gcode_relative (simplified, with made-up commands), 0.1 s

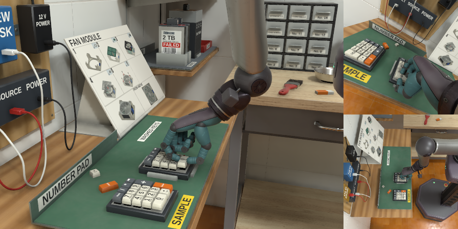R 426 139 34, 4 22 -97, 98 19 8, 6, tips 18 31 107, 18 60 108, 6 43 70, -10 40 63, -21 40 56. Base. Camera 106 791 398, 44 -83 -33, -88 -47 1

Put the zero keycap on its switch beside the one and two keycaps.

G91 G1 X0.3 Y0.4 Z-0.4 A0.0 B0.0 C0.0 S7.8
M100 (thumb) 0.0 -2.4 0.8
M100 (index) 0.0 2.5 0.0
M100 (ring) 0.0 0.0 1.2
